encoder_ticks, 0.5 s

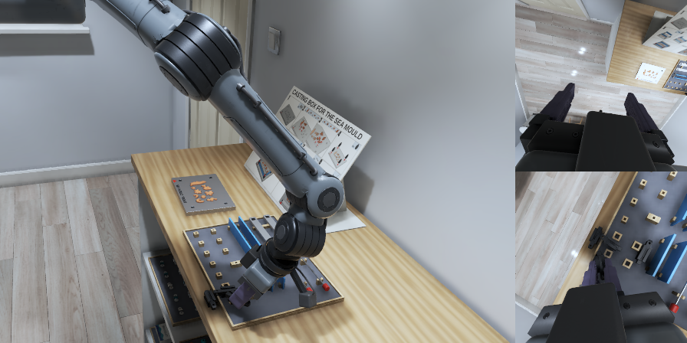R joints 53 59 -105 54 -59 32 -41, 294 -510 47, -29 39 -87, 80 60 0, 16. L joints 153 49 -142 106 -83 35 131, 440 374 555, 0 0 -100, 0 -100 0, 94. Torso joints 727. Base. Camera -6 -1152 665, 39 81 -44, 91 -40 8
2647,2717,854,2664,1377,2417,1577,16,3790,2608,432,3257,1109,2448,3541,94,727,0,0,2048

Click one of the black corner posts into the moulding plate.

2692,2796,877,3033,1455,2081,1748,0,3792,2606,433,3254,1106,2451,3539,94,725,0,0,2048
